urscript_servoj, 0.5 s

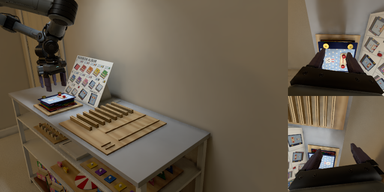R joints 72 46 -104 120 -72 -24 54, 329 -202 194, 0 0 -100, -95 -31 0, 91. L joints 62 21 -96 91 -72 -25 57, 397 66 135, 0 -3 -100, 99 -17 1, 67. Torso joints 628. Base. Camera -172 -1352 555, 67 66 -34, 70 -71 -1
servoj([1.2598, 0.8097, -1.8158, 2.1026, -1.2590, -0.4237, 0.9384]) # right
rq_move(7) # right
servoj([1.0897, 0.3752, -1.6691, 1.5948, -1.2599, -0.4432, 0.9927]) # left
rq_move(75) # left
set_torso([0.628])
set_base([0.000, 0.000, 0.0000])

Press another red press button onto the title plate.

servoj([1.2932, 0.8294, -1.8476, 2.1656, -1.2643, -0.4184, 0.9504]) # right
servoj([1.2321, 0.5980, -1.8063, 1.9530, -1.2559, -0.4113, 0.9402]) # left
rq_move(23) # left
set_torso([0.627])
set_base([0.000, 0.000, 0.0001])
